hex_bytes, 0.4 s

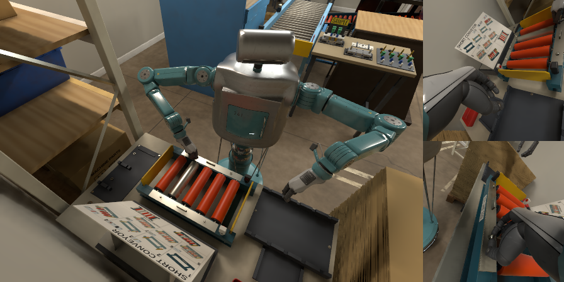R -95 869 636, 1 100 -1, 64 -1 -77, 3, tips 15 33 107, 19 57 108, 7 45 62. L 304 694 340, -1 100 0, 89 1 45, 20, tips 15 -29 125, 21 -64 125, 4 -64 125. Base. Camera 941, 1 76 65, 100 -1 0

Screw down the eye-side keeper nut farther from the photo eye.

7F98007F6800800800E0480379C8007EA8787FC8007F9821800800800800800800CAA800800800800800800800800800800800800
